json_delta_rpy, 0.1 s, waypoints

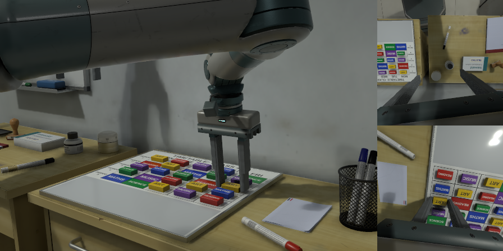R 625 -414 777, 10 -2 -99, 11 99 0, 50. L 724 107 993, 0 0 -100, 0 100 0, 128. Base. Camera -201 -762 1107, 86 47 -22, 48 -88 -3

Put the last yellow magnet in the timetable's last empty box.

{"right": {"position": {"x": -0.5, "y": 0.3, "z": 28.7}, "rotation": {"roll": 0.3, "pitch": 0.1, "yaw": 0.0}}, "left": {"position": {"x": -0.2, "y": -0.2, "z": 0.2}, "rotation": {"roll": -0.1, "pitch": -0.1, "yaw": 0.0}}}
